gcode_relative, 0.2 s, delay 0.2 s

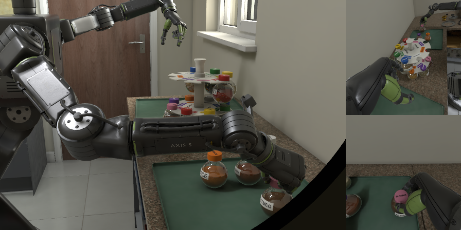R 628 -450 109, 18 54 -82, 94 -33 -1, 21, tips 15 20 125, 15 68 125, 7 44 69, -10 40 61, -21 39 55. L 513 378 340, -26 -21 -94, -64 77 0, 48, tips 15 -4 124, 15 -89 126, 7 -43 74, -10 -40 66, -22 -39 59. Base. Camera 264 -1141 489, 16 94 -29, 99 -17 0

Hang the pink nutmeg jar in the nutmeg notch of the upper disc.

T1 G91 G1 X-2.6 Y24.3 Z32.3 A0.0 B0.0 C3.7 S6.7
T1 M100 (middle) 0.0 0.0 -1.9
T1 M100 (ring) 0.1 0.4 -1.6
T1 M100 (little) -0.4 0.9 -1.2
T2 G91 G1 X0.0 Y-0.4 Z0.1 A0.0 B0.0 C0.0 S47.5
